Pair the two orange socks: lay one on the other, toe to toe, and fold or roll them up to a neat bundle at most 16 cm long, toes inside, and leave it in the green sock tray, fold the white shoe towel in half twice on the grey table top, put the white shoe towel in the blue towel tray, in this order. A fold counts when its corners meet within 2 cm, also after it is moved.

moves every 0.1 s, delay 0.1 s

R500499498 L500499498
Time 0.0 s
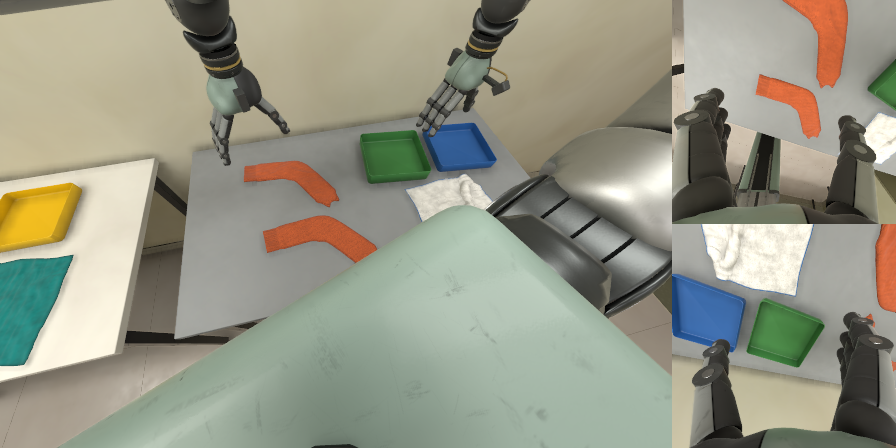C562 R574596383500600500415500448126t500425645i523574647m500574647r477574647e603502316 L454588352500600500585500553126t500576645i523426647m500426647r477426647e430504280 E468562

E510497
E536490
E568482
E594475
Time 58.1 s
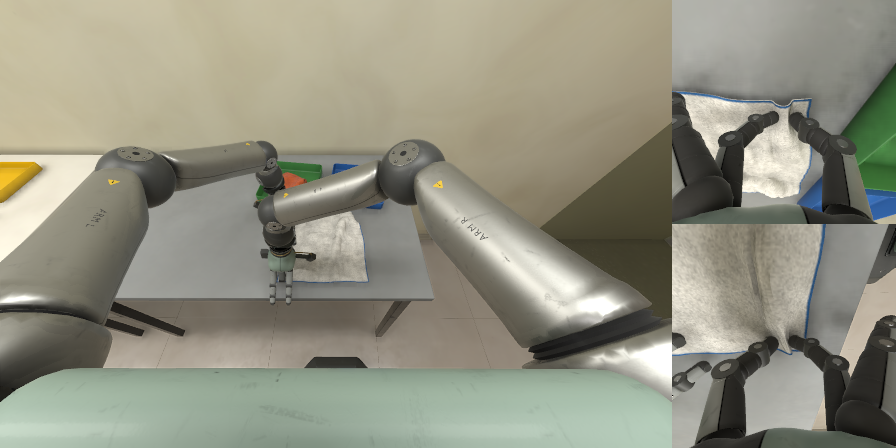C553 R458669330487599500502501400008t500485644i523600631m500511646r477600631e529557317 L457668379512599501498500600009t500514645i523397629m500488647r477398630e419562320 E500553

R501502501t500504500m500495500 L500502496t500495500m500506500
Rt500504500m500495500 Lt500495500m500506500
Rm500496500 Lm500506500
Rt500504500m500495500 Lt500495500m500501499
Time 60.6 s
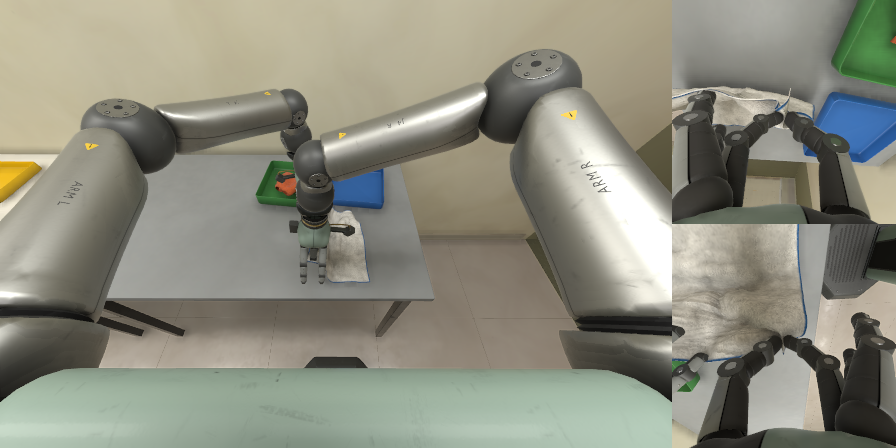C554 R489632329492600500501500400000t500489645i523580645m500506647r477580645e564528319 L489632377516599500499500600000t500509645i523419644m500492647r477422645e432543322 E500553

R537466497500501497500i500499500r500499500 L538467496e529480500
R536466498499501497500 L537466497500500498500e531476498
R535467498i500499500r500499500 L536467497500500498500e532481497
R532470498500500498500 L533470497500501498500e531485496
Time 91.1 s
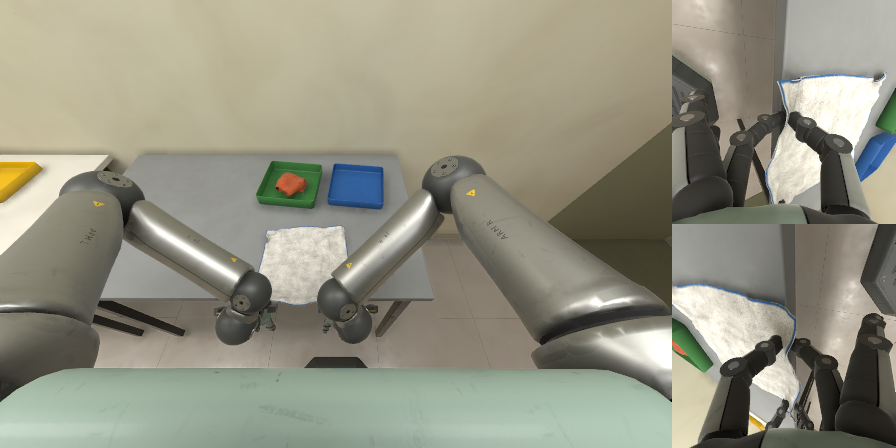C553 R498666307482585549499550413000t500491646i523588640m500504648r477588640e551566321 L448666307494587549501451587000t500513645i523414642m500496648r477417643e402566313 E500553

R498472509498502499500e494462503 L500473513498502501500i500505502r500504502
R496462513496504500500m500474485e498446504 L499465519496503501500i500505502
R494455515494506500500e504441501 L498459523494505501500i500504502r500501500
R493451517493507499500e514445498 L499454527494506501500
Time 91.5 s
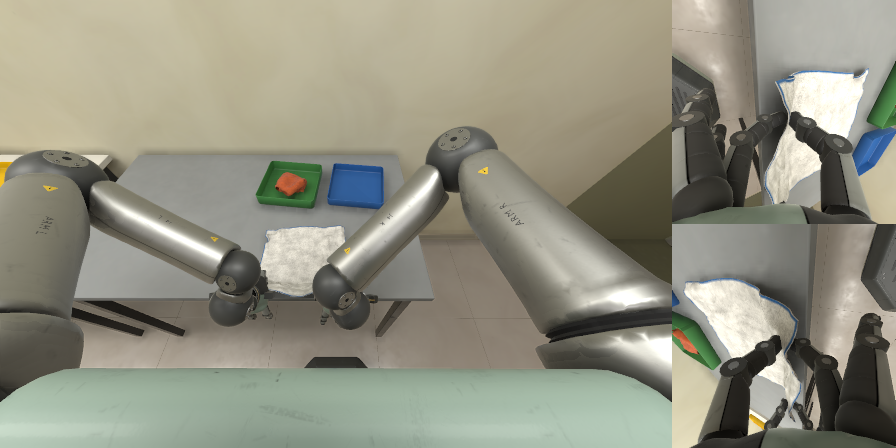C553 R496652312485588546495546411000t500491646i523588641m500504648r477588641e550544322 L447654314494589546505455589000t500513645i523420644m500496648r477422645e392550308 E500553

R493451517492507500500e519456495 L498453527493506501500
R492453517492509501500e516455492 L497455528493507502500
R489456515492510501500e508458490 L496456530493508502500r500501500
R484459511492512501500e502468491 L494459531492511503500
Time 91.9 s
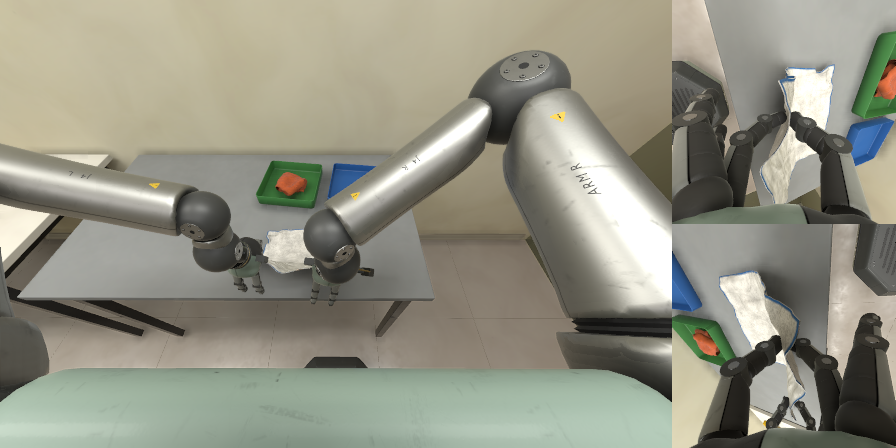C553 R493632320490592537484535408000t500491645i523588641m500504648r477588641e555524319 L446634326496593537515464592000t500513645i523422645m500496648r477422645e382534298 E500553

R482463508492514502500 L492462530492513504500
R481464507492515503500e497483493 L491463531492514504500
R480466507491516503500e493477490 L491465531492515504500e505476496
R479466507491516503500e489478490 L491465531492516504500e512470499
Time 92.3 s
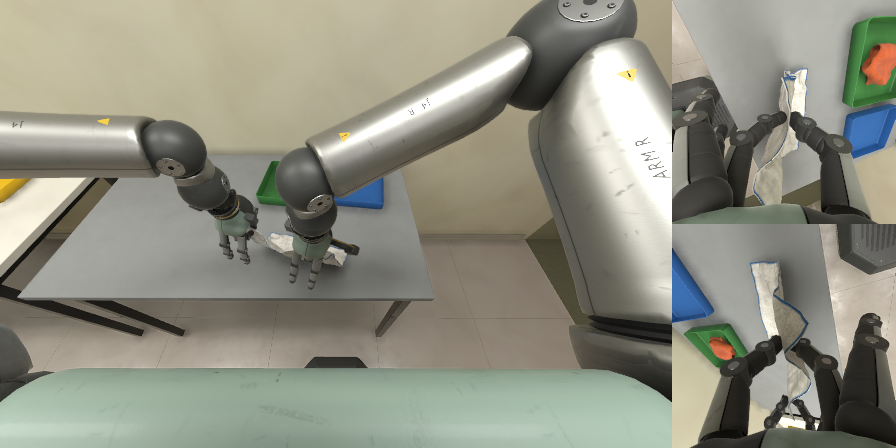C553 R484616323493596527463523410000t500491645i523588641m500504648r477588641e554515315 L442618340498597525534477591000t500513645i523422645m500496648r477423645e381525294 E500553

R480468505492516503500e490487493 L491466530492516505500e518470503
R480472504493516504500e489491494 L492470529493517505500e523471506
R479478503493516504500e486488492 L494475526494517505500e524478509
R478484502494516504500e484492494 L495481523495517506500e524485512
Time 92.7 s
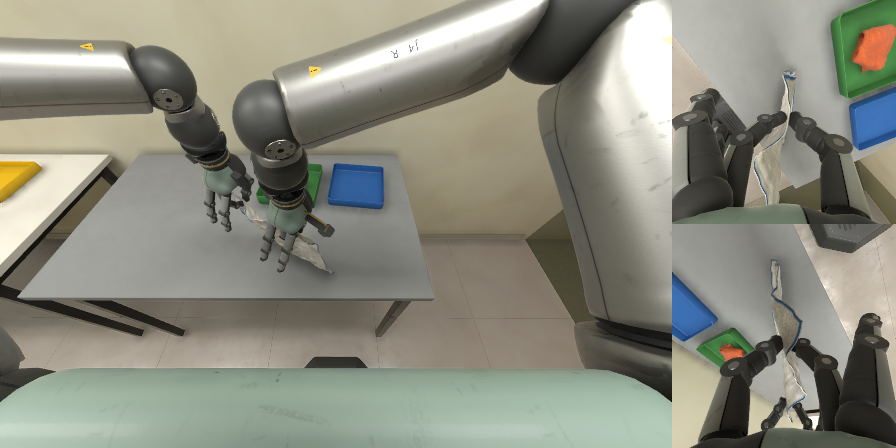C553 R476604326494598518444511418000t500491645i523588641m500504648r477588641e550510312 L438606352497599516554488583000t500513645i523422645m500496648r477423645e387515294 E500553

R478491500495517505500e485502498 L497488519496517506500
R478495499496517505500 L499494516496517506500
R477496499496517505500 L500496515496517506500
R477496498496517506500 L500496515497517506500
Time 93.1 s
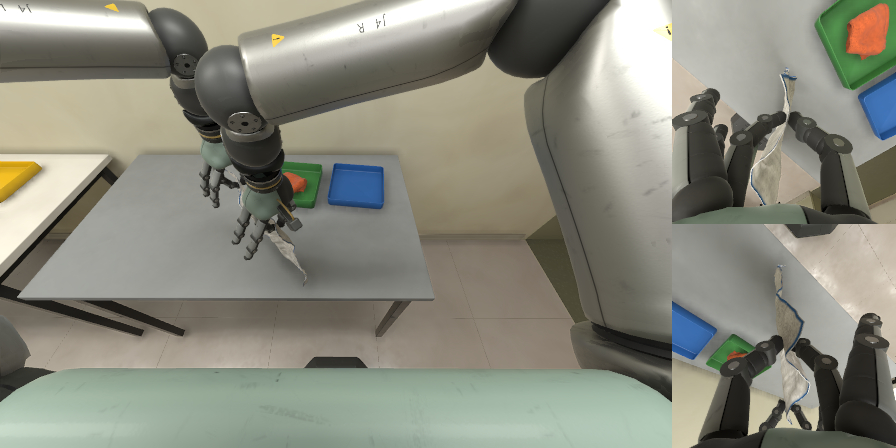C553 R466600326491599512425501434000t500491645i523588641m500504648r477588641e544509311 L436600361492599510574499567000t500513645i523422645m500496648r477423645e397510299 E500553

R478497498496517506500 L501496515497517506500
R478496498496516505500 L501496514497517506500
R478497498496517505500 L502496514497517506500
R481499498497517505500 L504498512498517505500
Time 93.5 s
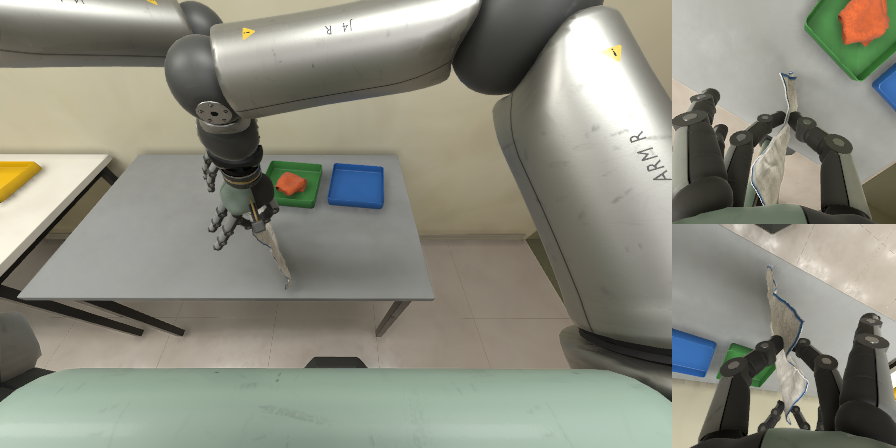C553 R454598326485599508410490458000t500492645i523588641m500504648r477588641e536514311 L436598369485599507590511543000t500513645i523422645m500496648r477423645e408507304 E500553

R483500499498517504500 L508500510499518504500
R486501498498517502500 L512501507500518502500
R489503498499517501500e483499494 L515503504501518501500
R496506498500515499500e488495493 L519506502501516500500
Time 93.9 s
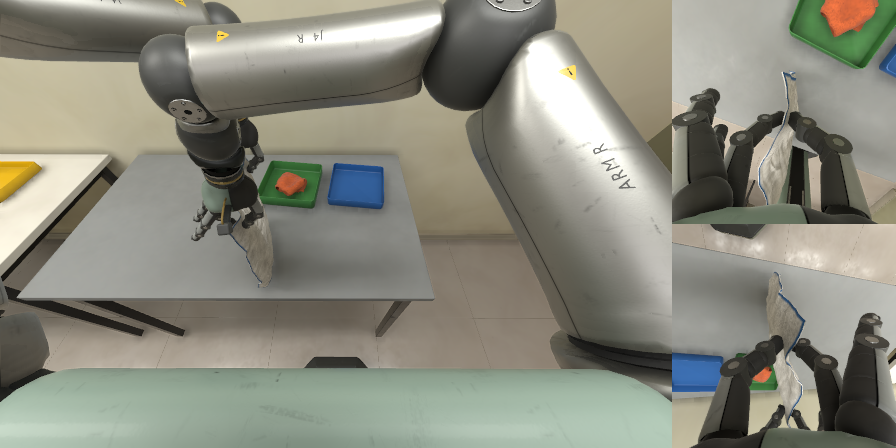C554 R446599326483598508403484484000t500492645i523588641m500504648r477588641e530516310 L439599373482598510597516517000t500513645i523422645m500496648r477423645e413507306 E500553

R504509499500512499500e495500498 L523508501501513499500
R515513499499508499500e505505505 L527511501502508498500
R524515500499504498500 L530515500502505498500
R530518500499501497500 L533519499501503497500
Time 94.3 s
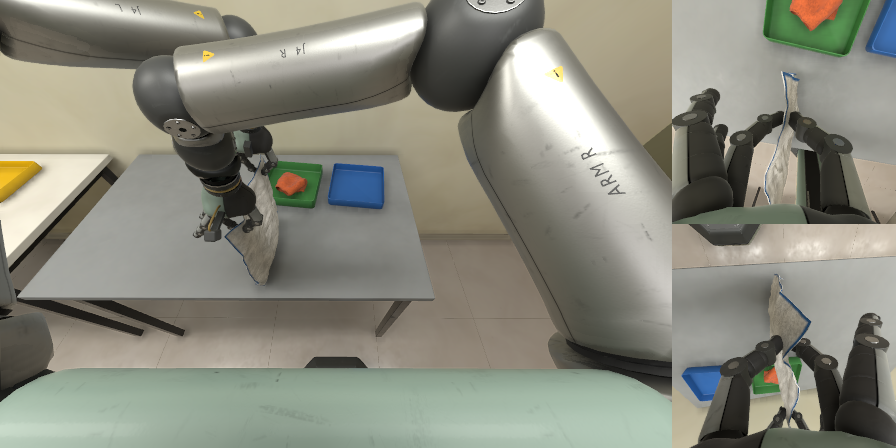C553 R450604326487599510401487500000t500492645i523588641m500504648r477588641e532517311 L450604375486598515599514501000t500513645i523422645m500496648r477423645e417509309 E500553

R534521500499500497500 L534521498501501497500
R537525499499500497500 L536524498502500497500
R538526498499500497500 L537526498501500497500
R538528498 L539528498501500497500
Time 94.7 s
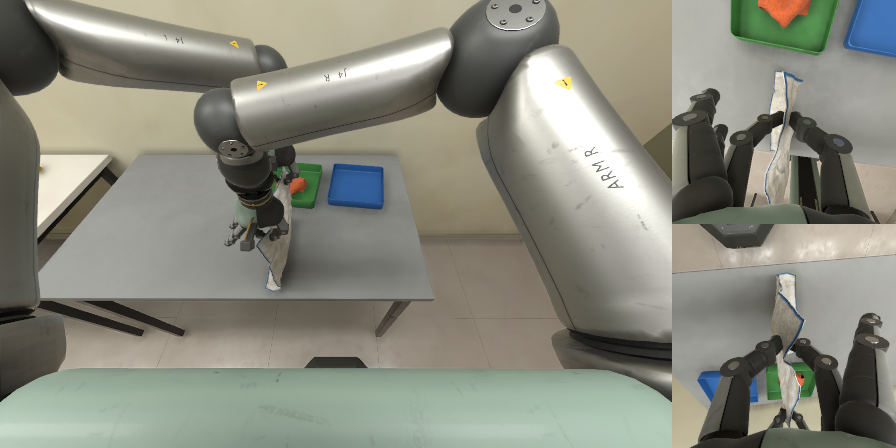C553 R462613326490599509400490500000t500492645i523588641m500504648r477588641e539520315 L462612374490598517599511499000t500513645i523422645m500496648r477423645e422514313 E500553

R538528499499500498500e526512508 L539528498
R539529499499500497500 L539529498501500498500
R538529499 L538530498501500497500
R537531499499500498500 L538532498501500497500
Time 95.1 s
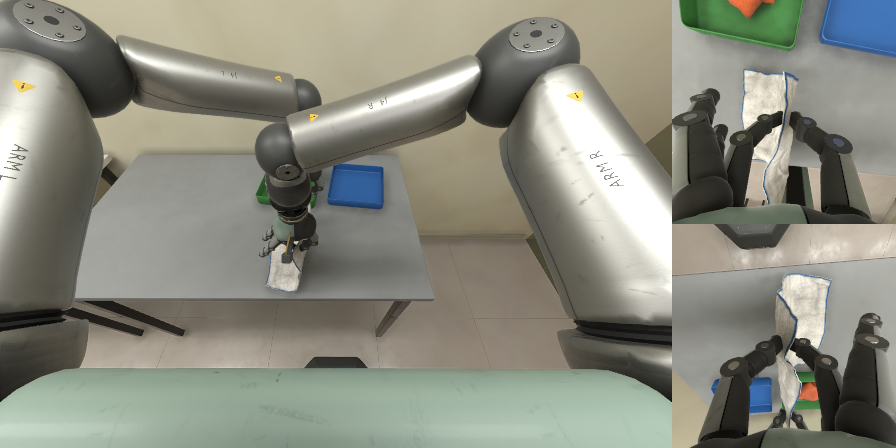C554 R478625326494600508400494500000t500492645i523588641m500504648r477588641e550525318 L479625374493598518600507499000t500513645i523422645m500496648r477423645e432522318 E500553

R536531499499500497500 L537532498502500497500
R536532499499500497500 L536533498502500497500
R534532499500500498500 L534533498501500497500
R532532499500500498500 L533533498
